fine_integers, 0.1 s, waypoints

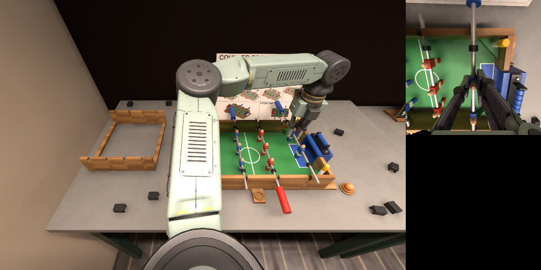R 677 -335 104, 0 0 -100, -1 -100 0, 13. Base. Head 0 46. Camera 237 0 548, 69 0 -72, 0 -100 0
67738,-33451,10416,31415,-105,-42,1304,0,0,0,-7,8041

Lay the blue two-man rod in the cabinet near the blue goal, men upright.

67740,-33354,8899,31422,-235,-36,49,41,-15,0,50,7926
